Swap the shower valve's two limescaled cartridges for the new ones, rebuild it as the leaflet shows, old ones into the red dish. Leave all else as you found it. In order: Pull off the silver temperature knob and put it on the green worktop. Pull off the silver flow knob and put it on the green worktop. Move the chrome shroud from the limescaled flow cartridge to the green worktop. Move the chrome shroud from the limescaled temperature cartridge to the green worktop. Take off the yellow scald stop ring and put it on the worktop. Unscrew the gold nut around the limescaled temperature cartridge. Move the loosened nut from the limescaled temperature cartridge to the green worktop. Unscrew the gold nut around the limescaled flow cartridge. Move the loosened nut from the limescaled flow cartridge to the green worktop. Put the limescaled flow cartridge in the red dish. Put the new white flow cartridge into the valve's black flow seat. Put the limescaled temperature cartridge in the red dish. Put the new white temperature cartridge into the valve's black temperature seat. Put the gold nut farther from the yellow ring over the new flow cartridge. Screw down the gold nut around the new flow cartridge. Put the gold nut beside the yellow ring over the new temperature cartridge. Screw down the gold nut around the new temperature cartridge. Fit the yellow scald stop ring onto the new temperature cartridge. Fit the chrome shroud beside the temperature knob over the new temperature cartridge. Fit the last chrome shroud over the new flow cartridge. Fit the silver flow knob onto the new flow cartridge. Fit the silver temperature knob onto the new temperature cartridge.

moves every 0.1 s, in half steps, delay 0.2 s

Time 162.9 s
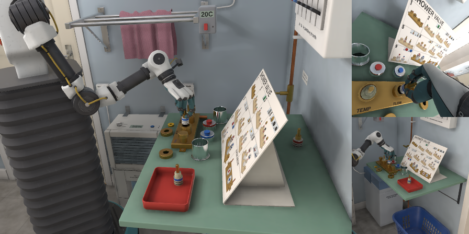C525 R499623515500600500577500436011t515534624i524558625m506561625r490543556l478542551e407601511

R502498504
R502502504
R500512504
R499524503
R498530501
R498530501
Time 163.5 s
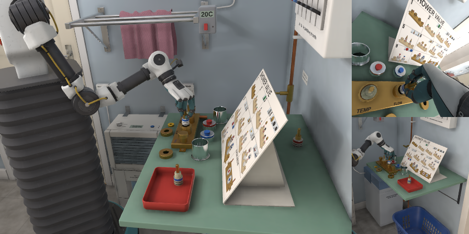C525 R500624515500600500577500436011t515534624i524558625m506561625r490543556l478542551e407601511

R498522501
R498516501
hold
R497500499
hold
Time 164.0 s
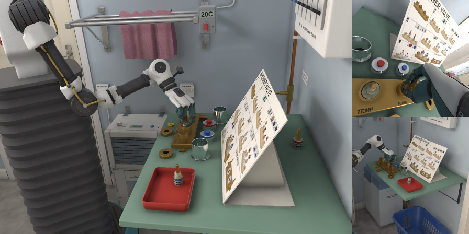C525 R500631515500600500577500436011t515534624i524558625m506561625r490543556l478542551e405602511

hold
Rt501510497i499494498m500495498
Rt499500500i500499500m500499500
Rt500498500i500502500m500502500
R498496501500498500500t500497500i500505500m500505500
R496476502t500491500i500513500m500511500r500499502l500499501
